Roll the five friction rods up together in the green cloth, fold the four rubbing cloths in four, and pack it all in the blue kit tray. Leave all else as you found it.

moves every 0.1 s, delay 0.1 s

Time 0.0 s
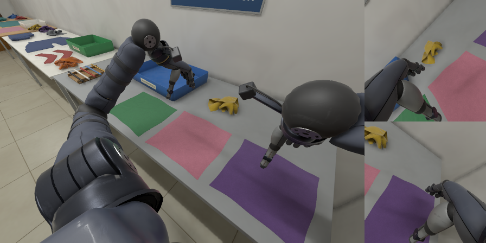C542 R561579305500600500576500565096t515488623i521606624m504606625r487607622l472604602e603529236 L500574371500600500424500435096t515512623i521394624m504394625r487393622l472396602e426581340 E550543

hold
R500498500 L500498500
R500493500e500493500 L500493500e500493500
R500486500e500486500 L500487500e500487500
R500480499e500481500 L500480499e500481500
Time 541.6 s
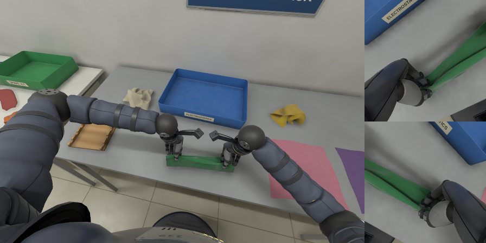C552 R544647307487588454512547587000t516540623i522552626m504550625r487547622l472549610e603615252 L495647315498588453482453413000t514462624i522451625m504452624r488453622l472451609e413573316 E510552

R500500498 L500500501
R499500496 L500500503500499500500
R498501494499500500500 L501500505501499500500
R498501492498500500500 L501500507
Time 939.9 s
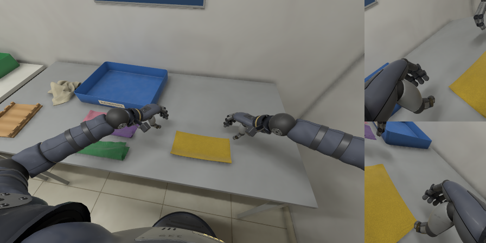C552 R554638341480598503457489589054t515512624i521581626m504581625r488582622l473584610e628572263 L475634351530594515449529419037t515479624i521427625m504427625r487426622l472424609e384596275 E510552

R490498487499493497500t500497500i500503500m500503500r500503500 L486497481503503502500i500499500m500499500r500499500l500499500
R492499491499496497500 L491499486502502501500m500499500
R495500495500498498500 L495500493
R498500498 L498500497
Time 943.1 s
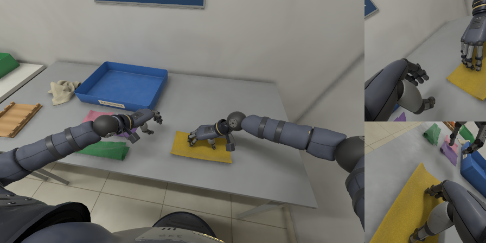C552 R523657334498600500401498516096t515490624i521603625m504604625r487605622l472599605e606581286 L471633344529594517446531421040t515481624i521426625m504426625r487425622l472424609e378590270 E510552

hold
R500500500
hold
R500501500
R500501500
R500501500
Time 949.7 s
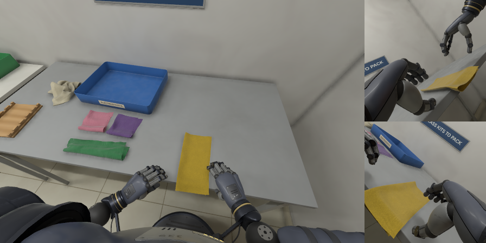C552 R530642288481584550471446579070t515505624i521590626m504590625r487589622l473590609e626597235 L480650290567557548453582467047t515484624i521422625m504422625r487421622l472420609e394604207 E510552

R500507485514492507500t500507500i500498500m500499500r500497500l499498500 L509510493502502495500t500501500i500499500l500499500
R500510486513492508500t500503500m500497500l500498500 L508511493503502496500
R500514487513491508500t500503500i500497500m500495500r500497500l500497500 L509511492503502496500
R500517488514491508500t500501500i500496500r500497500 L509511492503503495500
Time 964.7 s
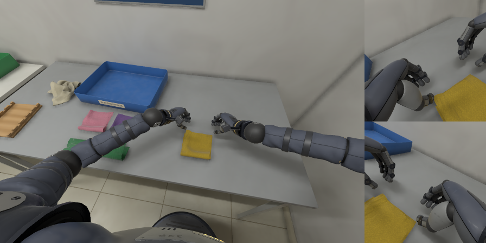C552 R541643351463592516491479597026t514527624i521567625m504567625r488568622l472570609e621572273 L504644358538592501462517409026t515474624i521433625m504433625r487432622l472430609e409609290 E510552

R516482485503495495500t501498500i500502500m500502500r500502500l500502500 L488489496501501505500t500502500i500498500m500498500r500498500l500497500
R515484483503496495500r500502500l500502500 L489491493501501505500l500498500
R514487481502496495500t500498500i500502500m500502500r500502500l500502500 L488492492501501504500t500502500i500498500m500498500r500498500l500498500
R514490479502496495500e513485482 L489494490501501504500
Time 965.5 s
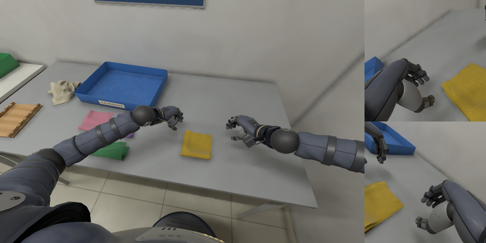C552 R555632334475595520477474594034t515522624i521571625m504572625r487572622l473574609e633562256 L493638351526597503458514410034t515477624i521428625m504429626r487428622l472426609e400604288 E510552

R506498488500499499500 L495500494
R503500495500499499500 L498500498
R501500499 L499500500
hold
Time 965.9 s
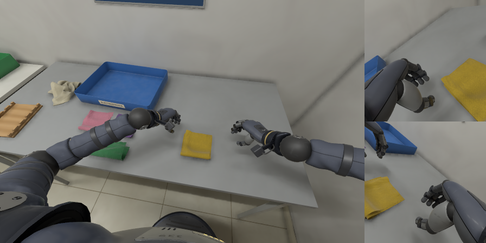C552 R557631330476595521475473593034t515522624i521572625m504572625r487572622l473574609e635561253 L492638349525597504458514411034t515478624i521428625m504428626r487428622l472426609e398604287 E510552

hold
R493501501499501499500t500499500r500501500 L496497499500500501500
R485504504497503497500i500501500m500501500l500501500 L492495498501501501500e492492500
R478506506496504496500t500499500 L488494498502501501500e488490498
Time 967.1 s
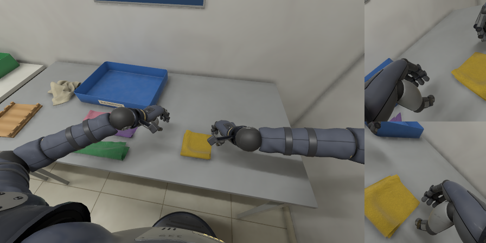C552 R535642335493600506486493599039t515520624i521574625m504574625r487574622l472577609e613568284 L477630346521597512454521414032t515477624i521430625m504430625r487429622l472427609e384592280 E510552

R481519504498502497500e475511518 L485492497503501501500
R483521504498502497500e476510516 L485492497503501500500t500499500
R485520504498502497500 L486492498503501501500
R488517502498501498500 L489494498
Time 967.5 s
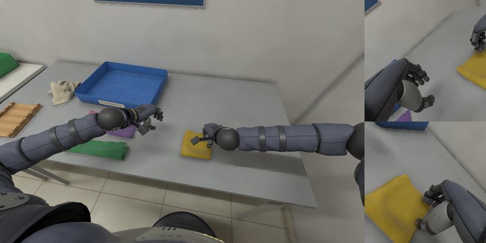C552 R527651337499600503490497599039t515520624i521574625m504574625r487575622l472577609e602573291 L471627346520596517453525415031t515476624i521430625m504430625r487429622l472428609e378586276 E510552

R493511501 L493496498
R498505501 L497498499501500500500
hold
L500500500500500500500
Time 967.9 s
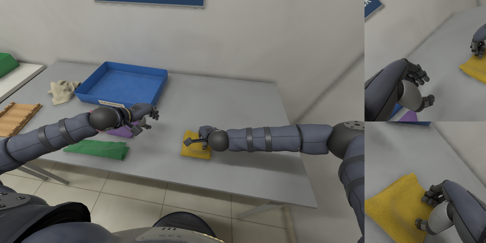C552 R525655337500600501490499600039t515520624i521574625m504574625r487575622l472577609e600575292 L468625345520596518452526416031t515476624i521430625m504430625r487429622l472428609e377584275 E510552

hold
hold
hold
R500500500
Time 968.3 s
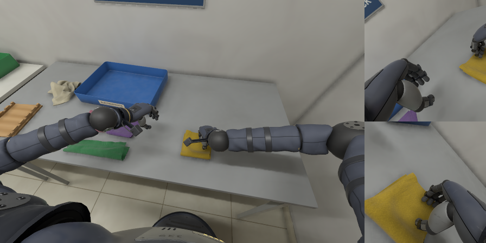C552 R524655337500600501490499600039t515520624i521574625m504574625r487575622l472577609e600575292 L468625345520596518452525416031t515476624i521430625m504430625r487429622l472428609e377584275 E510552

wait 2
R500501500
hold
R501500499
R503500497
R506500496
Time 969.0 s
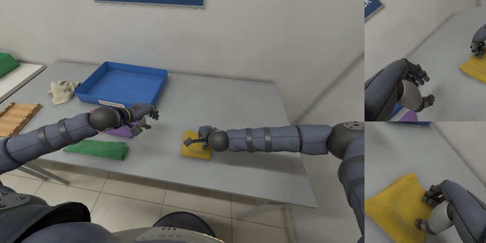C552 R525655337500600501490499600039t515520624i521574625m504574625r487575622l472577609e600575292 L468625345520596518452525416031t515476624i521430625m504430625r487429622l472428609e377584275 E510552

R508500495
R509500494
R510501493
R510501493
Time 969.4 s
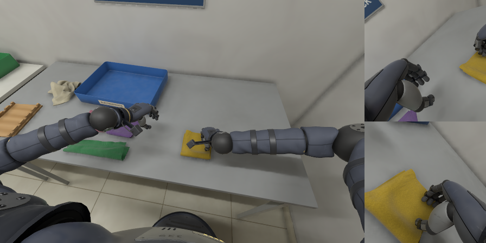C552 R528655335500600502490498600039t515520624i521574625m504574625r487575622l472577609e604575289 L468625345520596518452525416031t515476624i521430625m504430625r487429622l472428609e377584275 E510552

R510501493
R510501493
R511502492
R511501492
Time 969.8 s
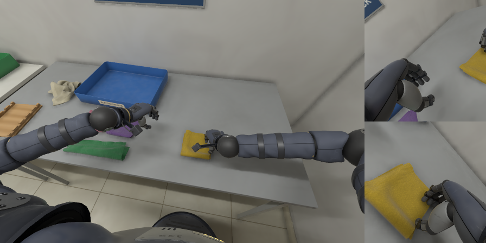C552 R533656332500600502490498600039t515520624i521574625m504574625r487575622l472577609e608575286 L468625345520596518452525416031t515476624i521430625m504430625r487429622l472428609e377584275 E510552

R512501492
R511501491
R511501490
R512500490
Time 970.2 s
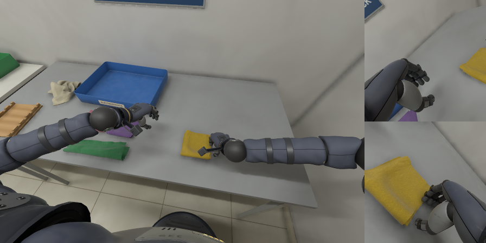C552 R538656328500600502490498600039t515520624i521574625m504574625r487575622l472577609e613575282 L468625345520596518452525416031t515476624i521430625m504430625r487429622l472428609e377584275 E510552

R512501490
R512501489
R512501489
R512501489
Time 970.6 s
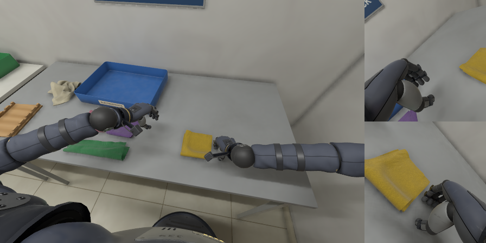C552 R543656323500600502490498600039t515520624i521574625m504574625r487575622l472577609e618575277 L468625345520596518452525416031t515476624i521430625m504430625r487429622l472428609e377584275 E510552

R511501489
R511501489
R511501489
R511501489
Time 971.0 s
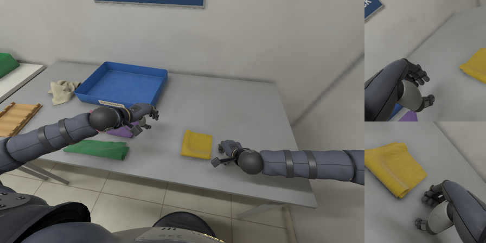C552 R548657319500600502490498600039t515520624i521574625m504574625r487575622l472577609e622575271 L468625345520596518452525416031t515476624i521430625m504430625r487429622l472428609e377584275 E510552

R511501488
R511501488
R511500488
R510500487
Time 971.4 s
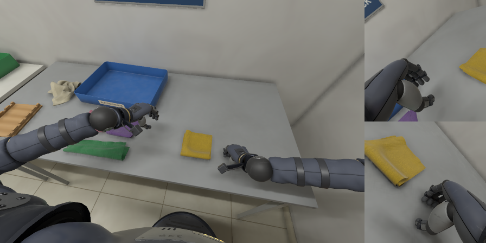C552 R553657314500600502490498599039t515520624i521574625m504574625r487575622l472577609e626574266 L468625345520596518452525416031t515476624i521430625m504430625r487429622l472428609e377584275 E510552

R510501488
R510501488
R509501488
R509501487
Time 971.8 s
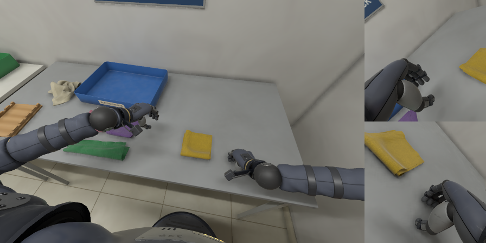C552 R557657308500600502490498600039t515520624i521574625m504574625r487575622l472577609e629573260 L468625345520596518452525416031t515476624i521430625m504430625r487429622l472428609e377584275 E510552

R509501487
R509501488
R508501488t500499500
R508501488
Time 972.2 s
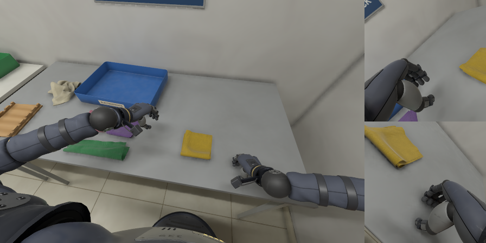C552 R561657303500600502490498600039t515520624i521574625m504574625r487575622l472577609e632572253 L468625345520596518452525416031t515476624i521430625m504430625r487429622l472428609e377584275 E510552

R507501488
R507501489
R507501489t500498501
R507501490t500497501
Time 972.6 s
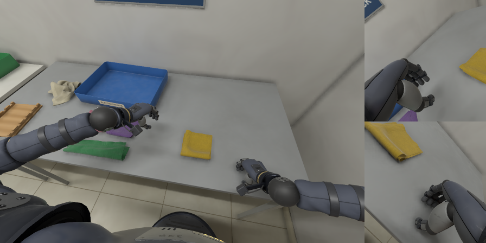C552 R564658298500600502490498600038t515521624i521574625m504574625r487575622l472577609e635571248 L468625345520596518452525416031t515476624i521430625m504430625r487429622l472428609e377584275 E510552

R506501490
R505502490t499497500
R505501491t499497500
R505501492
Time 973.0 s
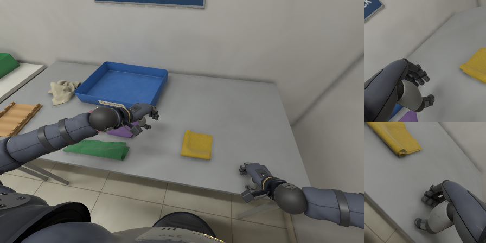C552 R566657294500600501490498600039t516520625i521574625m504574625r487575622l472577609e636570243 L468625345520596518452525416031t515476624i521430625m504430625r487429622l472428609e377584275 E510552

R503501495t499497500
hold
Rt498498500
hold
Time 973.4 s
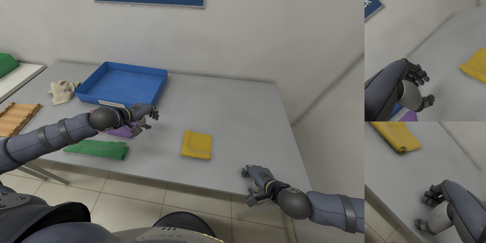C552 R567657292500600501490499600041t515518624i521574625m504574625r487575622l472577609e636570242 L468625345520596518452525416031t515476624i521430625m504430625r487429622l472428609e377584275 E510552

R499500501
R496495505t499499500
R492488510500501500500
R487484516t501501500
R482484522t501502500
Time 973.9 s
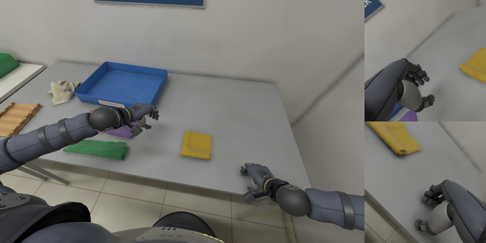C552 R565654295500600501491499600041t514517624i521574625m504574625r487575622l472577609e635570246 L468625345520596518452525416031t515476624i521430625m504430625r487429622l472428609e377584275 E510552

R478489524
R477493526e485504537
R476496526
R476497525
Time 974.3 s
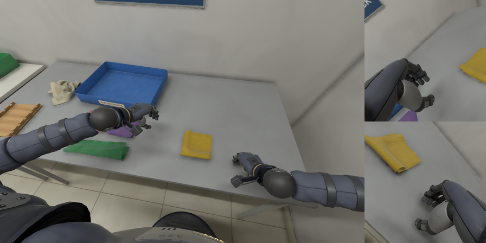C552 R555650306500600501491499600040t515519624i521574625m504574625r487575622l472577609e629572261 L468625345520596518452525416031t515476624i521430625m504430625r487429622l472428609e377584275 E510552

R476498525
R476498525
R475498525e478503530
R476498525
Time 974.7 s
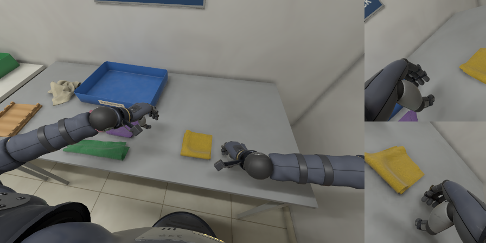C552 R545649317500600501491499600040t515519624i521574625m504574625r487575622l472577609e620574274 L468625345520596518452525416031t515476624i521430625m504430625r487429622l472428609e377584275 E510552

R476499524
R476499524
R476500525
R477503525e475502521
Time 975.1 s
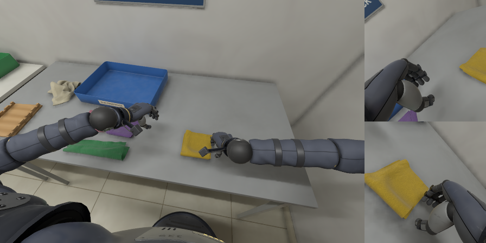C552 R534648327500600501491499600040t515519624i521574625m504574625r487575622l472577609e610576284 L468625345520596518452525416031t515476624i521430625m504430625r487429622l472428609e377584275 E510552

R480512522500500500500
R484520518
R489519511
R494513507
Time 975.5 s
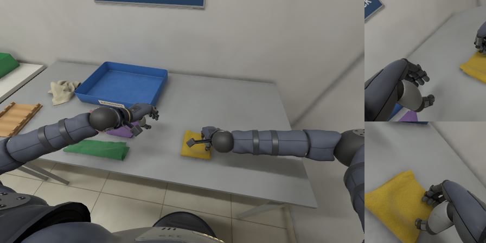C552 R526655336500600500491500600040t515519624i521574625m504574625r487575622l472577609e601580289 L468626345520596518452525416031t515476624i521430625m504430625r487429622l472428609e377584275 E510552

R498506503
hold
Rm500501500
R500502500
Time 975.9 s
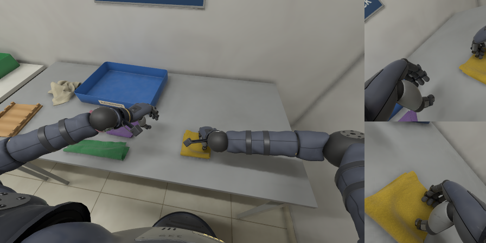C552 R525657338500600501491499600040t515519624i521574625m504574625r487575622l472577609e600581290 L468625345520596518452525416031t515476624i521430625m504430625r487429622l472428609e377584275 E510552

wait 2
Rt501501500i499501500
R500503499
Rm500501501
R501502499i500501500
hold
R504502497t502501500
R507502495m500502500
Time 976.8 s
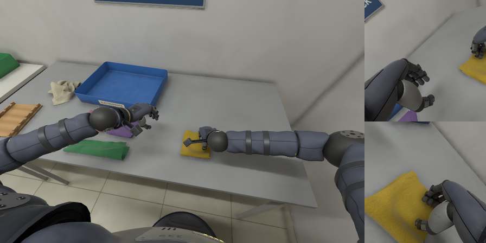C552 R525657338500600501491499600040t515519624i521575625m504574626r487575622l472577609e601581289 L468625345520596518452525416031t515476624i521430625m504430625r487429622l472428609e377584275 E510552

R510503494
R511503493m500501500
R511502492t499499500i501499500
R511503492
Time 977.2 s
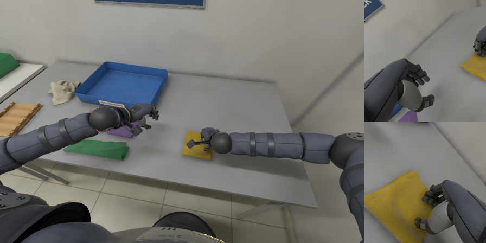C552 R528657336500600501491499600039t517521624i521575625m504575625r487575622l472577609e604581287 L468625345520596518452526416031t515476624i521430625m504430625r487429622l472428609e377584275 E510552

R511503491
R513503491t498498500i500499500m500499500
R513503490
R513503490t498497500
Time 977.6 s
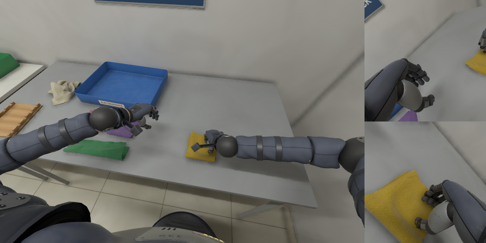C552 R533657332500600501491499600039t516521624i521574625m504575625r487575622l472577609e609580284 L468625345520596518452526416031t515476624i521430625m504430625r487429622l472428609e377584275 E510552

R513503490
R514503489
R514503489
R514503488
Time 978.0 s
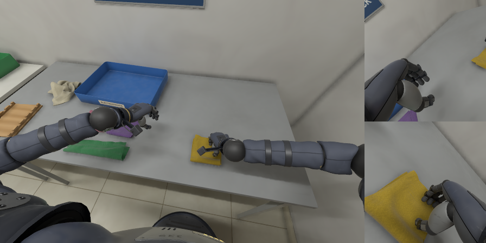C552 R538657329500600501491499600040t515519624i521574625m504575625r487575622l472577609e613580279 L468626345520596518452525416031t515476624i521430625m504430625r487429622l472428609e377584275 E510552

R514503488t499498501
R513503488i499500500
R514503487
R514504487
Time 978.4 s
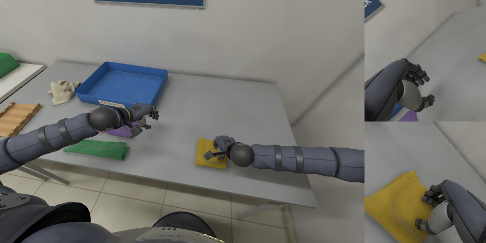C552 R543657325500600501491498600040t515520625i521574625m504575625r487575622l472577609e618579274 L468625345520596518452525416031t515476624i521430625m504430625r487429622l472428609e377584275 E510552

R513503487m499499500
R513503486
R513503486
R513503486i501500500
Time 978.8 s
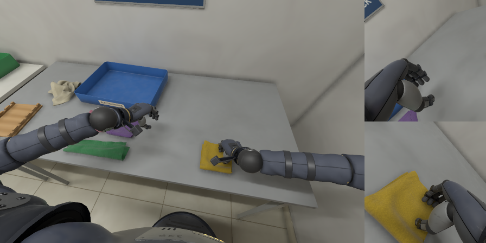C552 R548657320500600501491499600039t515520625i520574625m503574625r487575622l472577609e622578269 L468625345520596518452525416031t515476624i521430625m504430625r487429622l472428609e377584275 E510552

R513503486t499497500m501500500
R513503486
R513503486
R512503486m500500501
